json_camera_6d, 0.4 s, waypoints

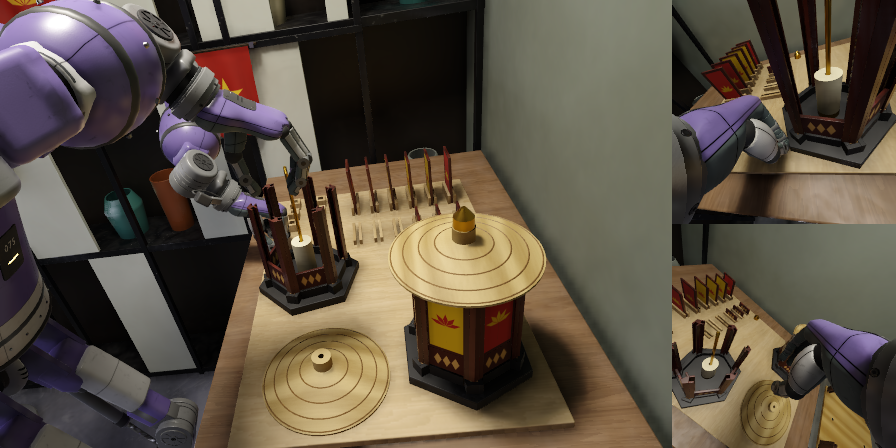R -84 -55 626, 15 83 54, 97 -22 6, 34, tips 15 22 124, 21 72 125, 4 71 125, -12 72 122. L -113 56 933, 26 92 29, -92 33 -22, 0, tips 12 -48 121, 16 -55 126, 6 -44 64, -10 -43 57. Base. Camera 564, -15 -83 -54
{"right": {"position": [-0.084, -0.055, 0.626], "rotation": [-0.168, -0.513, 0.842, 0.974, -0.216, 0.062], "gripper": 0.034, "thumb": [0.015, 0.022, 0.124], "index": [0.021, 0.072, 0.125], "middle": [0.004, 0.071, 0.125], "ring": [-0.012, 0.072, 0.122]}, "left": {"position": [-0.113, 0.056, 0.933], "rotation": [0.297, 0.214, -0.931, -0.920, 0.326, -0.219], "gripper": 0.000, "thumb": [0.012, -0.048, 0.121], "index": [0.016, -0.055, 0.126], "middle": [0.006, -0.044, 0.064], "ring": [-0.010, -0.043, 0.057]}, "base": [0.000, 0.000, 0.000]}

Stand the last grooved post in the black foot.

{"right": {"position": [-0.084, -0.054, 0.624], "rotation": [-0.169, -0.514, 0.841, 0.975, -0.211, 0.067], "gripper": 0.035, "thumb": [0.015, 0.022, 0.124], "index": [0.021, 0.072, 0.125], "middle": [0.004, 0.072, 0.125], "ring": [-0.012, 0.072, 0.122]}, "left": {"position": [-0.120, 0.072, 0.913], "rotation": [0.314, 0.198, -0.928, -0.916, 0.320, -0.242], "gripper": 0.000, "thumb": [0.018, -0.067, 0.112], "index": [0.023, -0.023, 0.110], "middle": [0.006, -0.044, 0.064], "ring": [-0.010, -0.043, 0.056]}, "base": [0.000, 0.000, 0.000]}
